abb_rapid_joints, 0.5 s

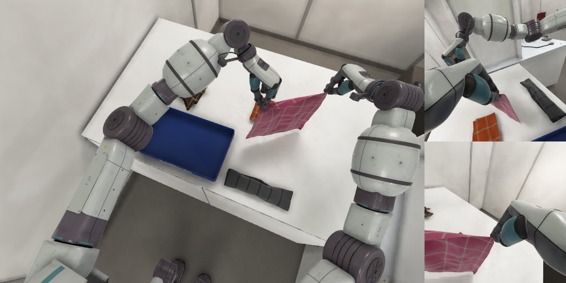R joints 105 29 -43 56 76 -70 -3, 1010 -216 1095, 1 33 -94, 92 38 14, 0, tips 11 56 151, 27 58 153, 9 56 78. L joints 113 16 -61 50 115 -89 -46, 860 -21 1094, -28 -19 -94, -6 98 -18, 0, tips 19 -50 154, 25 -67 156, 9 -56 78. Torso joints 406. Base. Camera 404 -83 1847, 30 20 -93, 45 -89 -4
T_ROB_R: MoveAbsJ [105.2,28.9,-42.7,55.8,75.6,-70.1,-3.0], vmax, fine, tool0;
T_ROB_R: g_MoveTo 0.0;
T_ROB_R: Set_thumb [11.4,56.0,151.2];
T_ROB_R: Set_index [27.0,57.6,153.0];
T_ROB_R: Set_middle [8.5,56.4,78.0];
T_ROB_L: MoveAbsJ [112.9,16.3,-61.4,50.5,114.8,-89.1,-45.9], vmax, fine, tool0;
T_ROB_L: g_MoveTo 0.0;
T_ROB_L: Set_thumb [19.3,-50.4,154.1];
T_ROB_L: Set_index [24.8,-67.0,155.7];
T_ROB_L: Set_middle [8.8,-56.3,78.1];
Set_torso [406.0];
Set_base [0.0,0.0,0.0];

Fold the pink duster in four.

T_ROB_R: MoveAbsJ [102.6,31.1,-43.2,59.9,73.4,-68.5,-2.4], vmax, fine, tool0;
T_ROB_R: g_MoveTo 0.1;
T_ROB_R: Set_thumb [22.4,65.1,149.2];
T_ROB_R: Set_index [27.7,50.7,150.2];
T_ROB_R: Set_middle [8.7,56.3,78.0];
T_ROB_L: MoveAbsJ [111.4,16.8,-62.9,52.4,115.0,-86.8,-46.2], vmax, fine, tool0;
T_ROB_L: Set_thumb [22.0,-65.2,149.8];
T_ROB_L: Set_index [27.2,-51.6,150.9];
T_ROB_L: Set_middle [8.8,-56.3,78.0];
Set_base [-0.2,-0.2,0.0];
